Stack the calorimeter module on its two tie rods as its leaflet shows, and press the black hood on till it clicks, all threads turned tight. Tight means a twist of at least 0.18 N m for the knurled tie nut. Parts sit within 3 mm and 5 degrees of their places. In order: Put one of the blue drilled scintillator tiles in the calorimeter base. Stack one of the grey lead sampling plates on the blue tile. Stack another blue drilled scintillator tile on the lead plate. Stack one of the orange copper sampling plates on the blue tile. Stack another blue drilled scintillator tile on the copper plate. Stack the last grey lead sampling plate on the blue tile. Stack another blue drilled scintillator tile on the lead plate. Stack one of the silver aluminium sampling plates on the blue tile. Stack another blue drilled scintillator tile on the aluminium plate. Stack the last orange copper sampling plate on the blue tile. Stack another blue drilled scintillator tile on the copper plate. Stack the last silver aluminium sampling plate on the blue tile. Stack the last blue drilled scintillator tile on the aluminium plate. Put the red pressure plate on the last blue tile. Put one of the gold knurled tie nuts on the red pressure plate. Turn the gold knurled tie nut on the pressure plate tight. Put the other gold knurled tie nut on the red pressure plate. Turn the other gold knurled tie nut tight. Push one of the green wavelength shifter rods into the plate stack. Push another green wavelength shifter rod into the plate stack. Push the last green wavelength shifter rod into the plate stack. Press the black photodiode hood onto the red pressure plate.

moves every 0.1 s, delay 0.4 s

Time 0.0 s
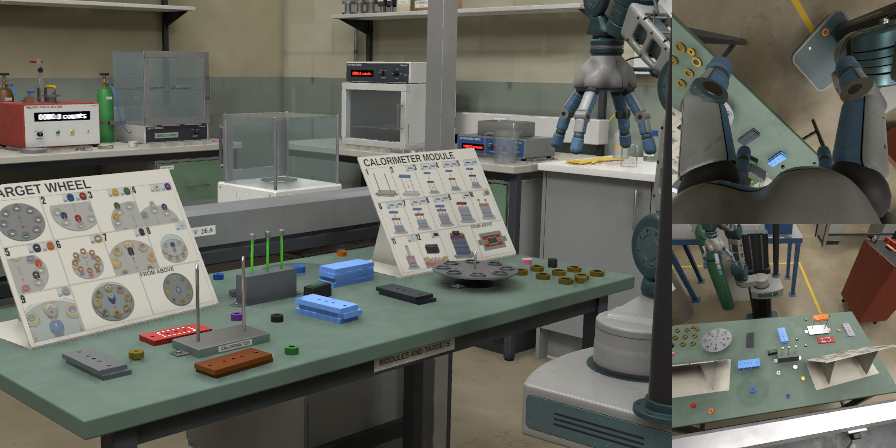C510 R623544698500600500431500428160t500407658i593500658m500593658r407500658e643516640

hold
R500497500
R500490500e500491500
R500482500e500482500
R500477500e500478500
R500478500e500479500
R500483500e501479498
R500491500e501487498
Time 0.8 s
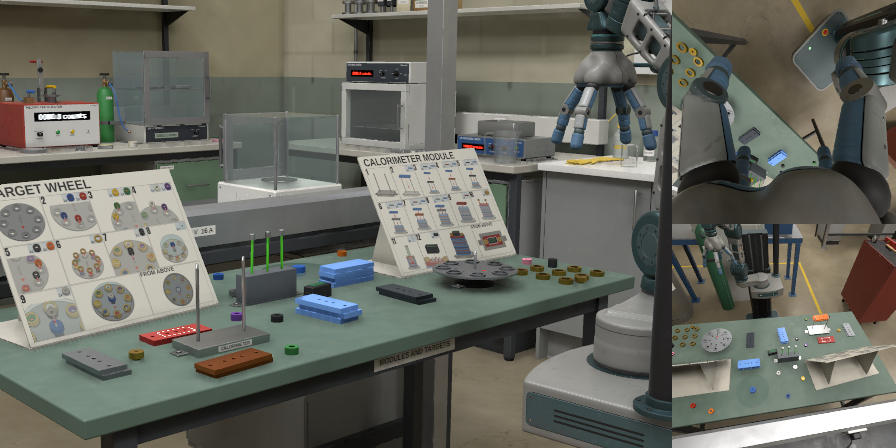C510 R623540698500600500431500428160t500407658i593500658m500593658r407500658e643515640

hold
hold
hold
hold
